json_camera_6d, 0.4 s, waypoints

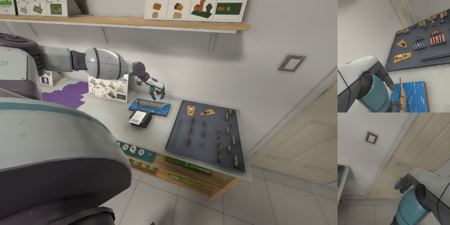R 556 38 166, 0 72 69, 74 -47 49, 119, tips 21 -14 152, 30 130 154, 6 130 155. L -80 -110 847, -2 70 72, -97 16 -18, 15, tips 21 -33 153, 23 -83 155, 9 -54 93. Base. Head 48 44. Camera 639, 0 -72 -69
{"right": {"position": [0.556, 0.038, 0.166], "rotation": [-0.676, -0.513, 0.530, 0.737, -0.469, 0.486], "gripper": 0.119, "thumb": [0.021, -0.014, 0.152], "index": [0.030, 0.130, 0.154], "middle": [0.006, 0.130, 0.155]}, "left": {"position": [-0.080, -0.110, 0.847], "rotation": [0.245, 0.697, -0.674, -0.969, 0.162, -0.185], "gripper": 0.015, "thumb": [0.021, -0.033, 0.153], "index": [0.023, -0.083, 0.155], "middle": [0.009, -0.054, 0.093]}, "base": [0.000, 0.000, 0.000], "head": [0.829, 0.767]}

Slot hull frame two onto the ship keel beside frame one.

{"right": {"position": [0.556, 0.038, 0.166], "rotation": [-0.676, -0.513, 0.529, 0.737, -0.469, 0.487], "gripper": 0.119, "thumb": [0.021, -0.014, 0.152], "index": [0.030, 0.130, 0.154], "middle": [0.006, 0.130, 0.155]}, "left": {"position": [0.050, -0.056, 0.794], "rotation": [0.168, 0.742, -0.649, -0.985, 0.144, -0.089], "gripper": 0.015, "thumb": [0.022, -0.034, 0.153], "index": [0.022, -0.083, 0.155], "middle": [0.008, -0.054, 0.092]}, "base": [0.000, 0.000, 0.000], "head": [0.829, 0.767]}
